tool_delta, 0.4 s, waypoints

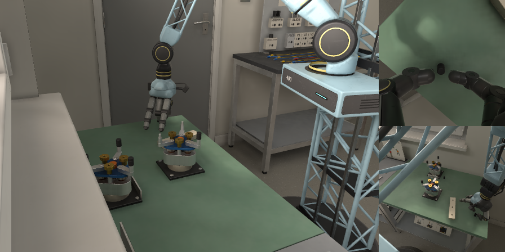R -93 531 1297, 0 100 -2, -24 -2 -97, 21, tips 0 -23 157, 30 124 157, 0 21 160, -30 124 157. Base. Camera 562, 1 40 92, 100 -2 0

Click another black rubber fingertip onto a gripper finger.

R498499518500500500499t500500500i500500500m500500500r500500500 B500500500
